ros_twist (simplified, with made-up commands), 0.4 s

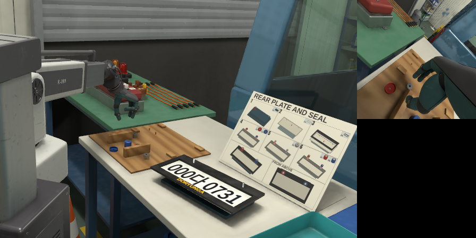R 773 -30 906, 0 0 -100, 83 -56 0, 44, tips 15 18 122, 24 77 123, 6 77 123, -9 31 78, -19 32 71. Base. Camera -648 -539 1444, 92 19 -34, 22 -97 8

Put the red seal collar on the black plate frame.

twist: {linear: {x: 0.038, y: 0.060, z: -0.093}, angular: {x: -0.01, y: 0.00, z: 0.00}}
gripper: {position: 0.044}
thumb: {thumb_x: 0.000, thumb_y: 0.000, thumb_z: 0.000}
index: {index_x: 0.000, index_y: 0.000, index_z: 0.000}
middle: {middle_x: 0.000, middle_y: 0.000, middle_z: 0.000}
ring: {ring_x: 0.000, ring_y: 0.000, ring_z: 0.000}
little: {little_x: 0.000, little_y: 0.000, little_z: 0.000}
cmd_vel: {linear: {x: 0.000, y: 0.000}, angular: {z: 0.000}}
